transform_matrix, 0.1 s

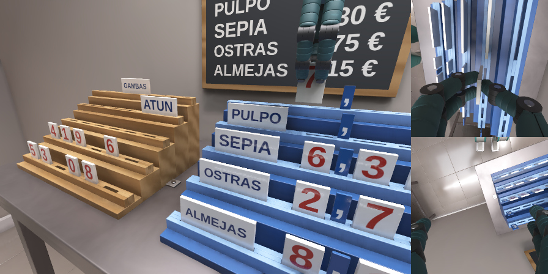R 422 -121 418, 0 0 -100, 0 100 0, 126, tips 0 -75 146, 12 74 147, -12 74 147. L 481 164 222, -7 -1 -100, 96 27 -7, 0, tips 0 8 144, 12 -7 146, -12 -7 146. Base. Head 45 19. Camera 175 66 222, 67 67 -32, 71 -71 0
right matrix: -1.000 -0.001 0.001 0.422 -0.001 1.000 0.003 -0.121 -0.001 0.003 -1.000 0.418; gripper: 0.126; thumb: 0.000 -0.075 0.146; index: 0.012 0.074 0.147; middle: -0.012 0.074 0.147
left matrix: -0.265 0.962 -0.066 0.481 0.964 0.265 -0.014 0.164 0.004 -0.067 -0.998 0.222; gripper: 0.000; thumb: 0.000 0.008 0.144; index: 0.012 -0.007 0.146; middle: -0.012 -0.007 0.146
base: 0.000 0.000 0.000
head: 0.784 0.324

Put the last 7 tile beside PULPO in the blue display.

right matrix: -1.000 -0.001 -0.001 0.422 -0.001 1.000 0.003 -0.121 0.001 0.003 -1.000 0.417
left matrix: -0.266 0.962 -0.062 0.494 0.964 0.265 -0.015 0.145 0.002 -0.064 -0.998 0.222; thumb: 0.000 -0.019 0.127; index: 0.012 0.016 0.133; middle: -0.012 0.018 0.132
